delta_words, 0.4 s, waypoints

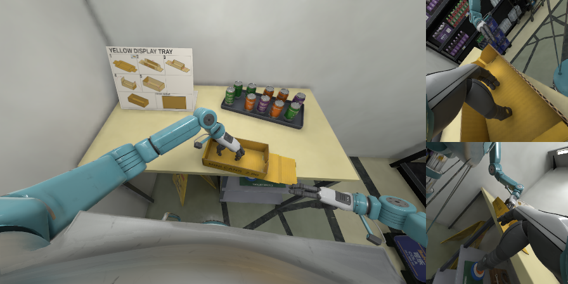R 345 570 130, -43 88 20, -80 -47 38, 96, tips 15 -12 123, 22 106 124, 4 107 125. L 70 553 305, 1 100 0, -96 1 27, 59, tips 16 -8 124, 21 -82 125, 4 -82 125. Base. Camera 1419, 0 82 57, 100 0 0

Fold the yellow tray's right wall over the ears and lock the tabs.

R right 6 down 53 away 1 tipaway 6 cw 4 tipleft 11 close 5t500504502i500495501m500494500 L left 2 down 11 near 1 tipaway 0 close 3t499497500i500500500m500499501 B500500500
